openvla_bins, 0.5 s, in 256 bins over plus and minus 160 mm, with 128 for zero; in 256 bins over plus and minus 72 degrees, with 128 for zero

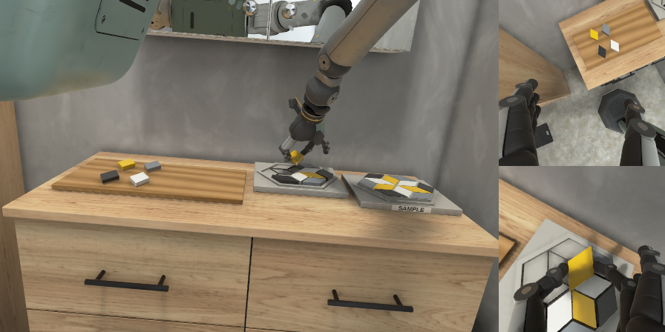R 132 -34 973, -14 61 78, 88 -29 39, 36, tips 0 -29 145, 23 88 140, 0 24 147, -23 88 140. L -482 -235 581, 6 75 66, 85 31 -42, 126, tips 0 76 145, 23 -74 147, 0 -74 147, -23 -74 147. Base. Camera 315, 7 -95 -29

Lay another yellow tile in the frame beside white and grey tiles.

129 135 130 128 128 128 40 128 128 128 128 128 128 128 128 128 128 128 128 128 128 128 128 128 128 255 128 128 128 128 128 128 128 128 128 128 128 128 128 128 128
